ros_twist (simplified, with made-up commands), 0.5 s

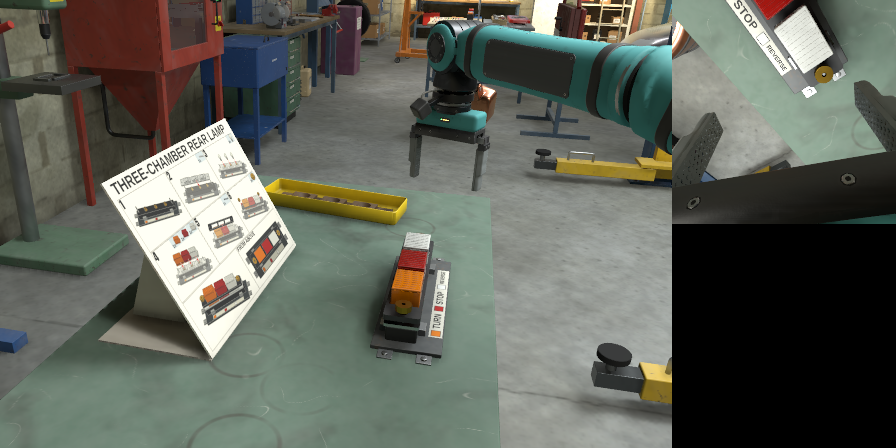R 217 -583 210, 0 0 -100, 71 -71 0, 110. Camera 604 386 546, -18 -90 -39, -98 18 3

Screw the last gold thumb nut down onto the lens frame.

finished: true
